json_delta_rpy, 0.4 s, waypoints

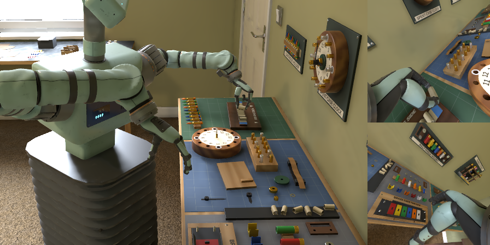R 468 -148 276, 1 0 -100, 99 17 1, 81, tips 13 -10 103, 18 89 104, 3 90 105. L 225 590 107, 10 -31 -95, -96 -29 0, 9, tips 13 -22 104, 13 -52 105, 6 -37 56. Base. Camera 1002 -752 753, -57 70 -42, 78 63 -1

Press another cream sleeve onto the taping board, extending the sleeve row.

{"right": {"position": {"x": -0.1, "y": 0.0, "z": 0.1}}, "left": {"position": {"x": -46.7, "y": 76.3, "z": -43.5}, "rotation": {"roll": 0.4, "pitch": 0.4, "yaw": 17.8}, "grip": 0.00, "thumb": {"thumb_x": 0.3, "thumb_y": -6.5, "thumb_z": -1.7}, "index": {"index_x": 0.5, "index_y": 5.7, "index_z": -1.7}, "middle": {"middle_x": 0.0, "middle_y": -0.2, "middle_z": -0.3}}, "base": {"forward": -0.1, "left": 0.1, "turn_left": 0.0}}
